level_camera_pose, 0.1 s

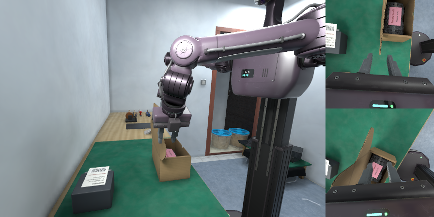R 14 164 809, -15 99 -1, 75 12 65, 35. L 19 192 473, -10 90 42, 97 0 22, 35. Base. Camera 442, 0 18 98, 100 -3 0
R504541452485599499575512565035 L505548368490590542597500522035 B500500500

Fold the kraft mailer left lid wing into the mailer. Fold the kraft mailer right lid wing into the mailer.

R498540456489599500585510553035
